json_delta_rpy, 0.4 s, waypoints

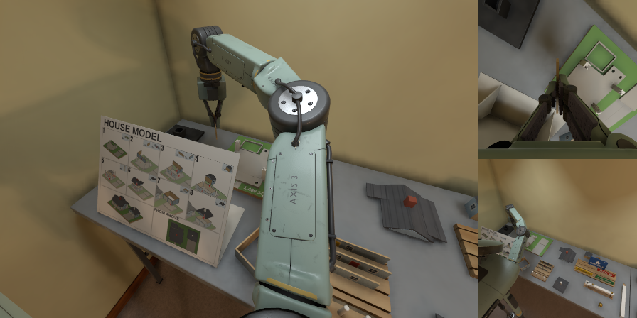R 754 370 939, 0 0 -100, 56 -83 0, 3. Base. Camera 232 36 1317, 67 31 -67, 42 -91 0

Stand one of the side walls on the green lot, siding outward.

{"arm": {"position": {"x": 9.7, "y": -37.6, "z": -18.4}, "rotation": {"roll": 0.0, "pitch": -0.1, "yaw": -23.0}, "grip": 0.00}}
